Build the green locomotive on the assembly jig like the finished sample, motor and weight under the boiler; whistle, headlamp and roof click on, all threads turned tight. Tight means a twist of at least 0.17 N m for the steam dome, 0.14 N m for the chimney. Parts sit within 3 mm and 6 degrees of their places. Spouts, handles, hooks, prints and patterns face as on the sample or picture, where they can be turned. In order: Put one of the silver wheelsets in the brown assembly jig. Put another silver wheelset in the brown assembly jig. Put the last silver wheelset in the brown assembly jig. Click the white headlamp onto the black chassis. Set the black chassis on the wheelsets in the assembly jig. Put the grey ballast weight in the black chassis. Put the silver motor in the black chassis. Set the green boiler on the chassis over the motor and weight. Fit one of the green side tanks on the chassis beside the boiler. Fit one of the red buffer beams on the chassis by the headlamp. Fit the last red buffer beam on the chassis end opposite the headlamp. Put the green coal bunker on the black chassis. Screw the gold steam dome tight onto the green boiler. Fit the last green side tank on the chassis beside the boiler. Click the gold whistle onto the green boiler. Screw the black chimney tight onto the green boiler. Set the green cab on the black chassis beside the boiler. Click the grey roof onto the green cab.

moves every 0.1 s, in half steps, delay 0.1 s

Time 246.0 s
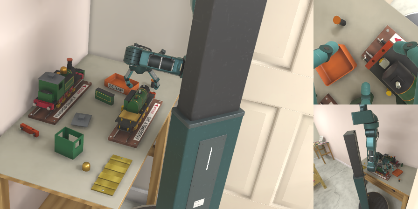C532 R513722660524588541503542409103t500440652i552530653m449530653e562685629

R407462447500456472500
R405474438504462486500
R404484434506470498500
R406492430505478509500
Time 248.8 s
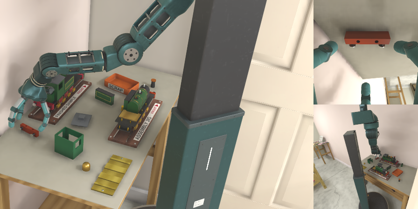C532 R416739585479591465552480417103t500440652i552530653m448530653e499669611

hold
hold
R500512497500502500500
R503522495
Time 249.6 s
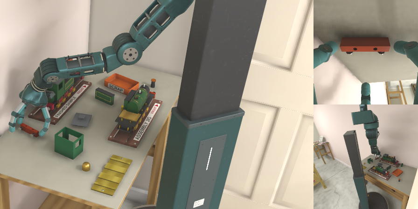C532 R417743584479591465551480416103t500440652i552530653m448530653e498668610

hold
Rt500506500i491495500
Ri488493500
hold
hold
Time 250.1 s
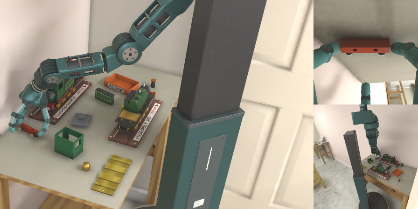C532 R417744584479591465551480416094t500445652i544526653m448530653e498668610

Rt500504500i492496499
Rt500507499i490494498
Rt500509499i487493497
Rt500511499i486492497
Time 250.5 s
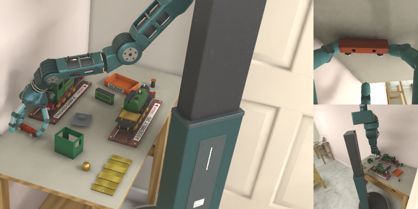C532 R417744584479591465551480416092t500444652i542524652m448530653e498668610

Rt500512499i485492497
Rt500514500i485491498
hold
hold
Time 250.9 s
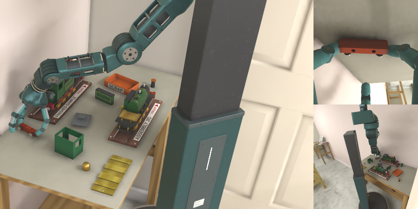C532 R417744584479591465551480416092t500445653i541524652m448530653e498668610

R500488500
R500474500
R500458500
R504446502
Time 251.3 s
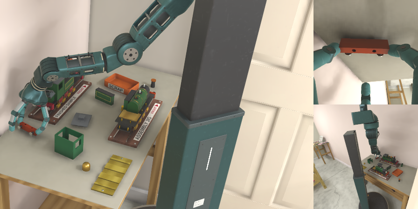C532 R416740584479591465551480416092t500446653i542524653m448530653e499669610

R524438501507496502500
R548440499514492504500
R581454498518492506500
R604466500518490506500
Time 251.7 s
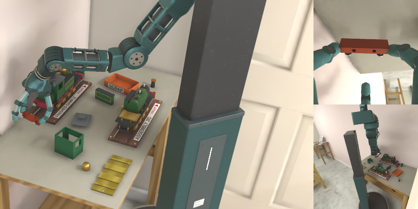C532 R423728584478593470554486417092t500446653i542524653m448530653e509676611

R616478503514490504500
R618486504507490502500
R616492506503490500500
R616494506500490500500
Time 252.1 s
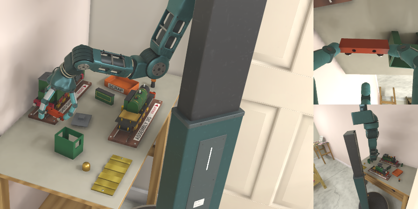C532 R446724585476594476560495420092t500446653i542524653m448530653e529683616

R617496507496490501500
R617498507493490501500
R614498510492488499500
R610500511492486496500
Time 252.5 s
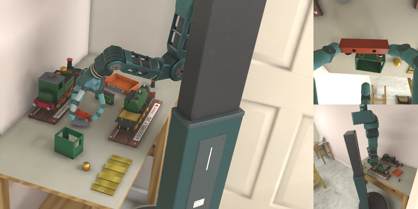C532 R470722586477593472565493424092t500446653i542524653m448530653e548686628

R603502511491488495500
R591506510491490495500
R579510510492492494500
R566516511492492494500
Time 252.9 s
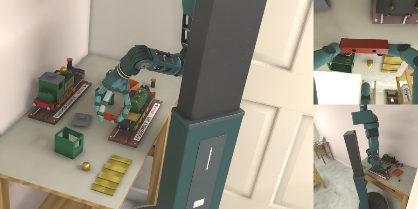C532 R491723588482592465571487430092t500446653i542524653m448530653e562683641

R553518511495494494500
R539522509496496495500
R522522505499498496500
R507522502
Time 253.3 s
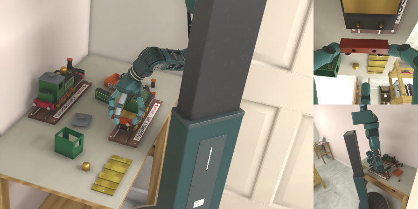C532 R501727590486591461573482434092t500446653i542524653m448530653e567681648

R500514500
hold
hold
hold
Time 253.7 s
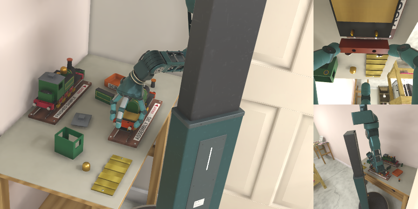C532 R502729590487591461573482434092t500446653i542524653m448530653e567681648

R501500502
R501504504
R504508507499500498500
R502510506
R503510503
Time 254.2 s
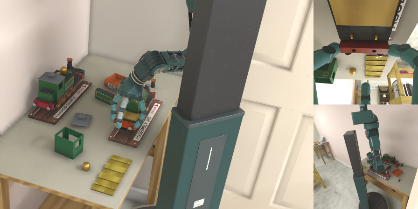C532 R502731591488591461572481434092t500446653i542524653m448530653e569680648

R501510502
R501514502
R501516502
R501516502500500500500
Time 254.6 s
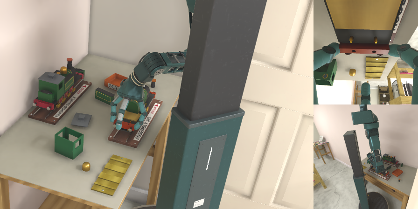C532 R502733591488591461573481434092t500446653i542524653m448530653e569680648

R501510502
R501506502
hold
hold
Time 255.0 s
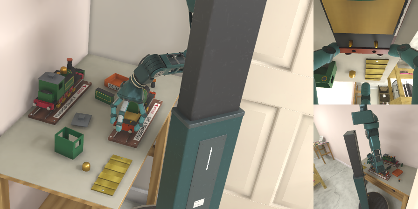C532 R502734591487591461573481434092t500446653i542524653m448530653e569680649

R498502501
hold
R500500500
hold
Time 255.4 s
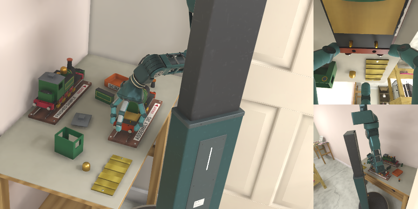C532 R502734591488591461573481434092t500446653i542524653m448530653e569680649

hold
Rt500482499i517510500m498501500
Rt500476497i521512498
Rt500472494i521512498
Rt500493499i508504499
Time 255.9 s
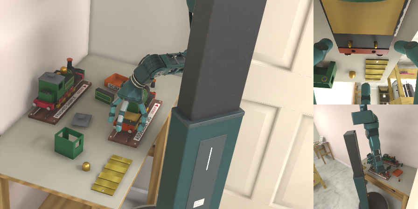C532 R502734591488591461573481434121t500423650i559534652m447531653e569680649

R500500500t500507502i496498500
Rt500512503i493496501
Rt500508502i494496501
hold
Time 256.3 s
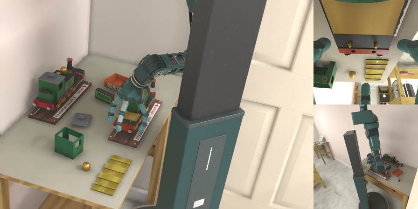C532 R502734591488591461573481434112t500432653i555532653m447531653e569680649

Rt500502500i498499500
hold
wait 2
R497486503500502500500t500504500i498499500m502499500
R495470507499506498500t500510500i493496500m506496500
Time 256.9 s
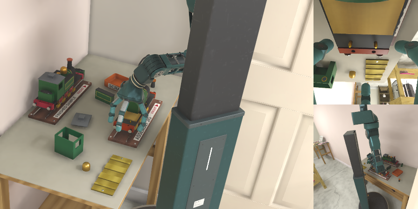C532 R502734591488591461573481434110t500433652i553531653m447531653e569680648

R487458521499516496500t500513500i490494500m510494500
R476452537498528494500t500511500i490494500m510494500
R465450555498538494500t500507500i490494500m510494500
R456450570501544494500t500505500i496498500m504498500
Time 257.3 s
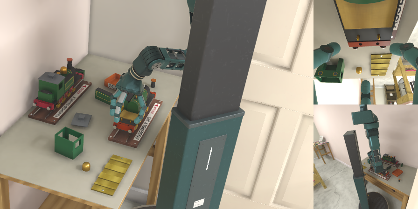C532 R499725597485591461562478424085t500447652i543525653m457525653e571681643

R448454582502550496500t500505500i496498500m504498500
R444458590502552499500t500504500
R443464594503550503500t500505500
R442468597504548505500t500501500m502499500
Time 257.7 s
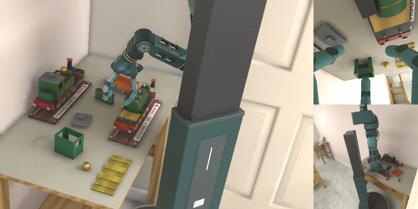C532 R488715614474591468531477408074t500453652i539522653m461522653e566684631

R441472598504544505500t500504500i493496499m507496499
R442476600503542503500t500502500i499500500m501500500
R442482600503540503500t500504499i496498499m503498499
R440484601504536505500t500501500i502501500m497502500
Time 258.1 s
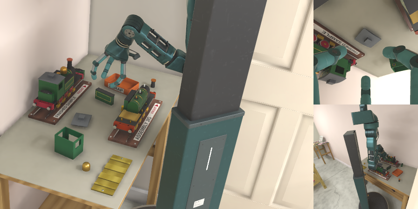C532 R476710635463591479502479402067t500456652i535520652m465520653e553686626

R442488602504532505500i502501500
R443490604503528503500
R445496603503524500500
R445504603504520499500
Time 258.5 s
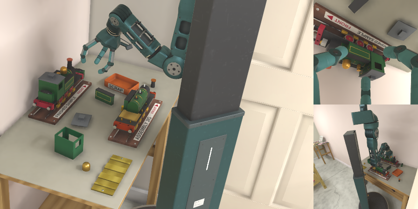C532 R464707656458590489482479404069t500457652i537521652m463522652e537685630

R446514601505514493500
R448524600505510488500
R451540595506504479500
R456556588507498474500
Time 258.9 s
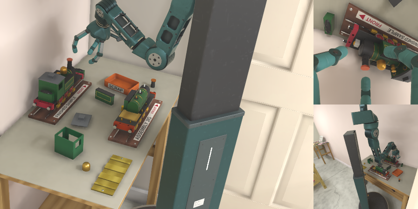C532 R453711677463593495472483406069t500457652i537521652m462522652e522681639

R463564575509492470500
R470568561507486468500
R477566545507482471500
R482560535507482474500
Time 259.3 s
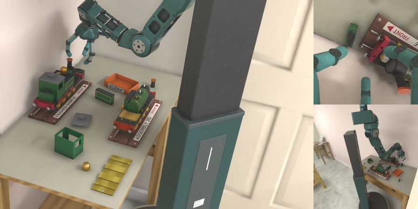C532 R446726694486599497477494403069t500457652i537521652m462522652e508674647

R488552526506482479500
R491544518506484485500
R496534511502488490500
R497524505503494495500
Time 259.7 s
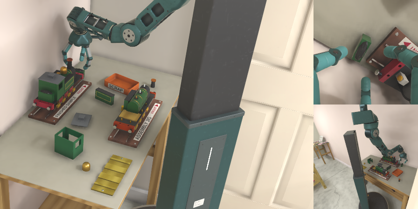C532 R445735698498600499487499401069t500457652i537521652m462522652e501668651

R500512503502498499500
hold
R502500499500500500500
hold
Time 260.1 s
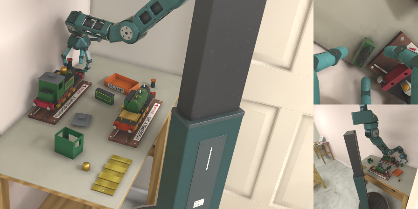C532 R445737698500600500488500401069t500457652i537521652m462522652e500668651

R500504500t500503500i498499500m502499500
R499516498t500508500i493496500m507496500
R499530498t500512500i490494500m510494500
R499532498t500512500i490494500m510494500
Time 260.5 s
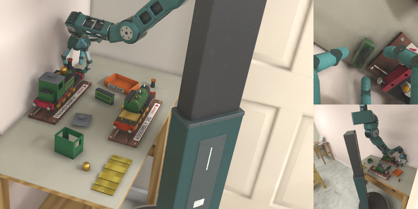C532 R445739698500600500488500401060t500462652i533519652m466520652e499667651

R500524500t500512500i490494500m510494500
R500514500t500512500i490494500m510494500
R500510500t500505500i490494500m510494500
Rt500505500i496498500m505497500
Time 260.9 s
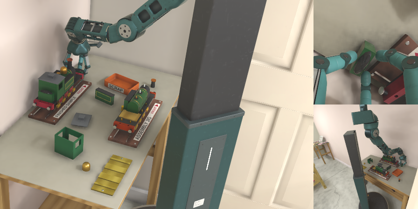C532 R444744698500600500488500401032t500477653i521512653m478513653e498666652

Rt500501499i499499499
Rt500506497i495497497m505497497
Rt500510496i489494495m510494495
Rt500513495i486492494m514492493
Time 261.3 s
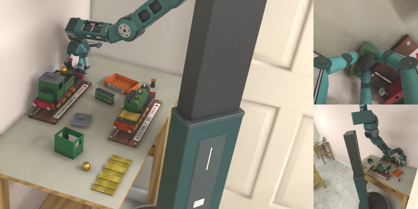C532 R444744698500600500488500401028t500477652i519511652m481511653e498666652

Ri488492494
Rm511493494
Ri490493495
R500498500i490493495m510493495
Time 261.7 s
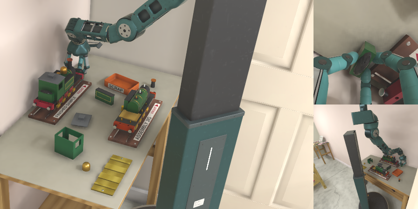C532 R444744698500600500488500401025t500477652i517510651m483510652e498666652

R500488500i491493495m509493495
R500476497502502499500i491493495m509493495
R504458492503506497500i491493495m509493495
R507442484502508496500i491493495m509493495
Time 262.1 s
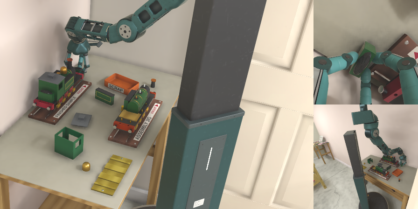C532 R445741698501600500487500401025t500477653i517510651m483510651e499668650

R512426474502510496500i489494494m511493494
R515416467502512496500
R518414462502512496500
R518418462502512499500
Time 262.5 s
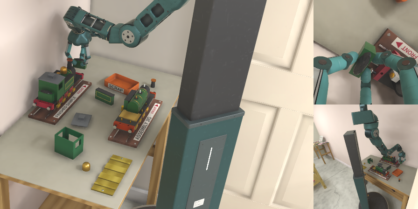C532 R447726692503600502480503402024t500477653i516509651m483510651e502671646

R519426466500510500500
R516434469500508503500
R514446476500506503500
R512458480500506503500
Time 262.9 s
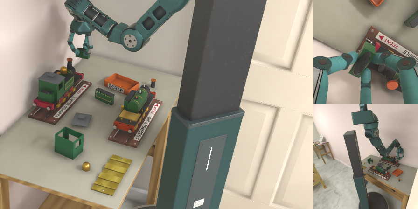C532 R451711685501600503473503404024t500477653i516509651m484509651e504673643

R507468484
R505476488498504501500
R503486495
hold
